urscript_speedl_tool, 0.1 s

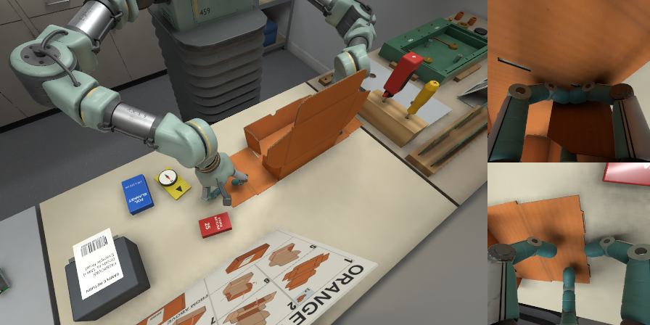R -46 570 305, 20 97 16, -97 18 13, 38, tips 0 -26 132, 25 16 133, -22 13 132. L 244 578 466, -12 97 -22, 99 13 0, 1, tips 0 8 128, 6 -2 128, -10 -7 130. Base. Camera 578, 1 84 55, 100 -1 0

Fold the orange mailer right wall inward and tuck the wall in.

speedl(in_tool([-0.023, -0.024, -0.060, 0.17, -0.18, -0.07]), a=5) # right
rq_move(211) # right
set_thumb([0.000, 0.000, 0.000]) # right
set_index([-0.014, -0.010, 0.002]) # right
set_middle([0.000, 0.000, 0.000]) # right
speedl(in_tool([0.000, 0.000, 0.000, 0.00, 0.00, 0.00]), a=5) # left
rq_move(252) # left
set_thumb([0.000, 0.000, 0.000]) # left
set_index([0.000, 0.000, 0.000]) # left
set_middle([0.000, 0.000, 0.000]) # left
set_base([0.000, 0.000, 0.00])
